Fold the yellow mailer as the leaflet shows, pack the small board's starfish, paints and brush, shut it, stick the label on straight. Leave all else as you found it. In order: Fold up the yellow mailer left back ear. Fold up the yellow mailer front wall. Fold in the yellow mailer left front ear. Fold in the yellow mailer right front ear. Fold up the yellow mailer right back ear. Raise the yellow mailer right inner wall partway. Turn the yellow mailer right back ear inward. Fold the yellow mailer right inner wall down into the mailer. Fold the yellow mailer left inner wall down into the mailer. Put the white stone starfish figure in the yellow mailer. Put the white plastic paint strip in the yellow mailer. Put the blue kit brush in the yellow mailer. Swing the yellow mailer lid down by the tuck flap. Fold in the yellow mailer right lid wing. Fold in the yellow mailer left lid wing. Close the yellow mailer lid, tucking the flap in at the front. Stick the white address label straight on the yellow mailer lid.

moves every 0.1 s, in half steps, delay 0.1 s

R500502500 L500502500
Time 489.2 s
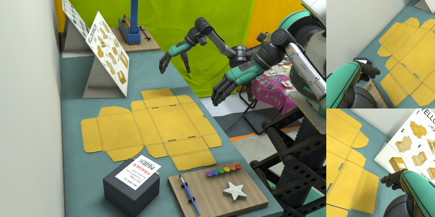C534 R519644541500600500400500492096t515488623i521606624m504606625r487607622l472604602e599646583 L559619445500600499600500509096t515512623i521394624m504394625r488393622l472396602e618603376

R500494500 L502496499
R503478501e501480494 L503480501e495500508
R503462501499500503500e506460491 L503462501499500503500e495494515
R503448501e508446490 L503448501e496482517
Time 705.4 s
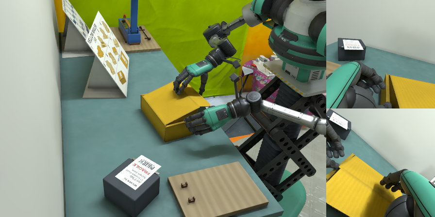C534 R531646498474596488414471459092t515493624i521600625m504601625r488601622l472601604e569625598 L530652459434562542564518574026t517474624i521433626m504433625r488433622l472431609e647621408

R487502494
R490500495
R490500495t500502501
R487500494498500501500
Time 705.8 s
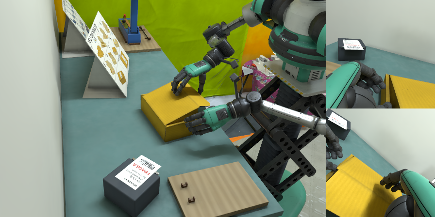C534 R529646497474596488413471459095t515490623i521600625m504601625r488601622l472601604e568625597 L530652459434562542564519574026t517473624i521433626m504433625r488433622l472431609e647621408

R486498493t500505502 Lt485513500
R484496494498502504500t500507502
R483496492r500498500l500498501
R480498491498500504500t501510503i500497501m500498501r500494500l500495502
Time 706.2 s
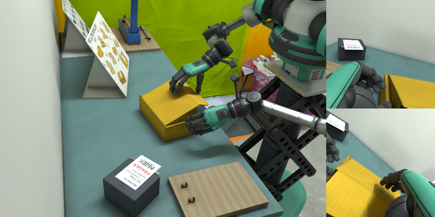C534 R527645496472595487414470460096t514489623i521600625m504601625r488601622l472601604e568624596 L530652459434562542564519574025t517473624i521433626m504433625r488433622l472431609e647621408

R479498490t501515503i500494501m500497500l500496502
R476500489498500504500t502521504i500492502m500495501
R477502486499500506500t502515503i500495501m500497500
R478504488497500507500t502513502i500495501m500497500 Lt486513500
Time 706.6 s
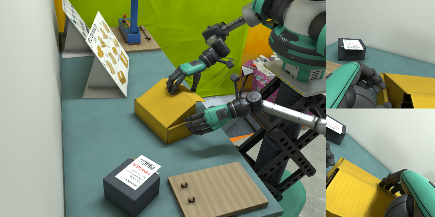C534 R523644494470594486415467459083t513499626i521596627m504597626r488595622l472597606e567624595 L531652460434562542564518574026t516474624i521433626m504433625r488433622l472431609e647621408

R476508489497502507500t503513502i499494501r500498500
R474512489495502508500t504514501i499494500l500499500 Lt486512500
R474516489495502508500m500498500r500497500
R475516490495502510500t505513501
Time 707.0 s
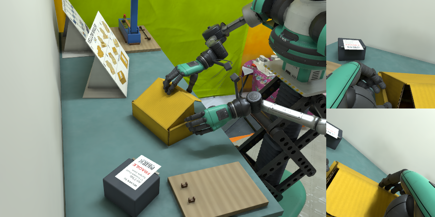C534 R519643492464592483417460460079t511501626i521594627m504596625r488595622l473595607e567624594 L531652460434562542564519574026t517474624i521433626m504433625r488433622l472431609e647621408

R475516490495502510500r500496500e501502497
R475518490493502512500t507511502e502502499
R476516492493504512500r499496501 Lt485511500
R484514494495504508500i499497501
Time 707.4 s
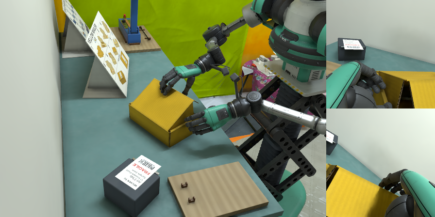C534 R515644490456587479422451462078t513501626i521592627m504595625r489594621l473595606e568625594 L531652460434562542564519574027t517475625i521433626m504433625r488433622l472431609e647621408

Rt504512501m499499500r499497501 Lt485510500
Rr499496500
Lt485510499
Rm500498500
hold
Rt502513501i500494500m500497500
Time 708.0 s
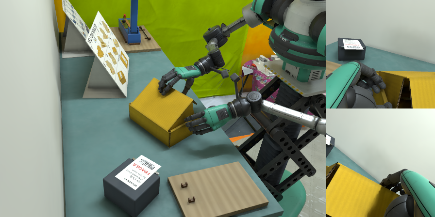C534 R514644490452585478424447463076t514503626i520593627m504595625r488595621l473595606e568626594 L531652460434562542564518574027t517475624i521433626m504433625r488433622l472431609e647621408

R494508499t503524500i500489500m500494500r499495501 L499518498
R496508500t503525500i500489501 L499514498t485509500
R498508501498502501500t503527498i500486500m500491500r500492501l500498501
R500510504496502505500i500485500m500490500
R503512505494502506500t502522498i500484500l500498501 L502516499t486507499
